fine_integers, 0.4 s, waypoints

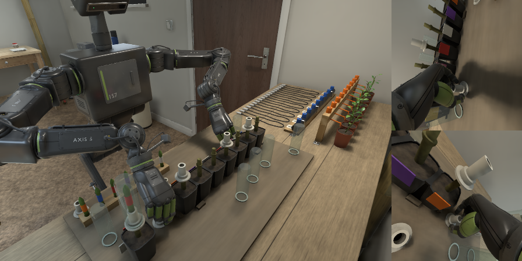R 547 -207 36, 0 -19 -98, 100 0 0, 18, tips 15 24 125, 15 70 125, 6 43 74, -10 40 66, -22 39 60. L 480 182 36, 26 27 -93, -71 71 0, 18, tips 15 -24 124, 15 -70 125, 7 -43 74, -10 -40 66, -22 -39 59. Base. Camera 880 -413 520, -59 63 -51, 74 67 -3
54663,-20732,3583,21218,21204,-2022,1794,1495,2379,12465,1522,7009,12532,612,4335,7391,-1011,4029,6605,-2169,3872,5965,48014,18190,3555,-10630,25695,2089,1782,1543,-2379,12394,1534,-6984,12536,656,-4338,7450,-985,-4030,6568,-2155,-3939,5912,0,0,0

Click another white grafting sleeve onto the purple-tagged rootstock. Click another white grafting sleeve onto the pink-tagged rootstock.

54680,-20741,3595,21218,21204,-2026,1838,1522,2320,12498,1512,6969,12525,627,4282,7352,-1015,4036,6609,-2141,3864,5964,48082,18325,3648,-10636,25695,2087,1773,1529,-2393,12390,1559,-6987,12546,653,-4348,7470,-992,-4051,6530,-2122,-3946,5840,4,2,1
